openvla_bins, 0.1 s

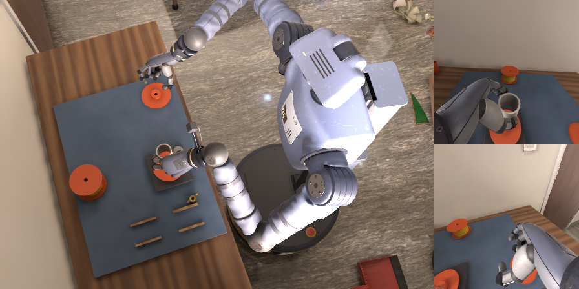R -210 -194 1527, -20 83 52, -95 -30 11, 34, tips 16 13 110, 15 80 110, 6 44 74, -10 40 66, -22 39 60. L -170 29 1468, -38 -21 90, 82 -53 22, 44, tips 16 -16 124, 24 -75 125, 6 -76 125, -10 -43 56, -22 -41 51. Base. Camera 2355, 1 -36 -93

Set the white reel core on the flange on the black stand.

128 128 128 128 128 128 91 128 128 128 128 128 128 128 128 128 128 128 128 128 128 128 128 133 140 128 128 128 79 128 128 128 128 128 128 128 128 128 128 128 128 128 128 128 128 128 128
